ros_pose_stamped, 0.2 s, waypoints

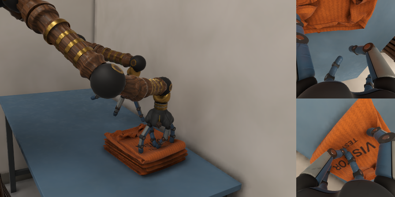R 615 -406 891, 0 0 -100, -10 99 0, 0, tips 0 -6 179, 95 0 179, 0 9 179, -95 0 179. L 566 -102 960, -26 22 -94, -63 -77 0, 36, tips 0 28 178, 146 0 158, 0 -28 179, -143 0 161. Base. Camera -154 -1361 1489, 56 77 -30, 82 -57 7
right_pose: {position: {x: 0.6150, y: -0.4059, z: 0.8912}, orientation: {x: -0.053, y: 0.999, z: 0.002, w: 0.000}}
right_gripper: {position: 0.0000}
right_thumb: {thumb_x: 0.0000, thumb_y: -0.0063, thumb_z: 0.1788}
right_index: {index_x: 0.0950, index_y: 0.0000, index_z: 0.1790}
right_middle: {middle_x: 0.0004, middle_y: 0.0094, middle_z: 0.1791}
right_ring: {ring_x: -0.0953, ring_y: 0.0000, ring_z: 0.1790}
left_pose: {position: {x: 0.5664, y: -0.1016, z: 0.9605}, orientation: {x: -0.928, y: 0.330, z: 0.163, w: 0.061}}
left_gripper: {position: 0.0358}
left_thumb: {thumb_x: 0.0000, thumb_y: 0.0276, thumb_z: 0.1785}
left_index: {index_x: 0.1461, index_y: 0.0000, index_z: 0.1575}
left_middle: {middle_x: -0.0002, middle_y: -0.0278, middle_z: 0.1789}
left_ring: {ring_x: -0.1426, ring_y: 0.0000, ring_z: 0.1607}
base: {forward: 0.0000, left: 0.0000, turn_left: 0.000}

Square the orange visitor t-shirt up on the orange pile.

right_pose: {position: {x: 0.6145, y: -0.4052, z: 0.8880}, orientation: {x: -0.053, y: 0.999, z: 0.000, w: -0.001}}
right_thumb: {thumb_x: 0.0000, thumb_y: -0.0033, thumb_z: 0.1772}
right_index: {index_x: 0.0945, index_y: 0.0000, index_z: 0.1791}
right_middle: {middle_x: 0.0004, middle_y: 0.0039, middle_z: 0.1762}
right_ring: {ring_x: -0.0954, ring_y: 0.0000, ring_z: 0.1790}
left_pose: {position: {x: 0.5664, y: -0.1017, z: 0.9604}, orientation: {x: -0.928, y: 0.330, z: 0.163, w: 0.061}}
left_gripper: {position: 0.0362}
left_index: {index_x: 0.1461, index_y: 0.0000, index_z: 0.1576}
left_middle: {middle_x: -0.0003, middle_y: -0.0279, middle_z: 0.1785}
left_ring: {ring_x: -0.1462, ring_y: 0.0000, ring_z: 0.1570}
base: {forward: 0.0000, left: 0.0002, turn_left: 0.000}
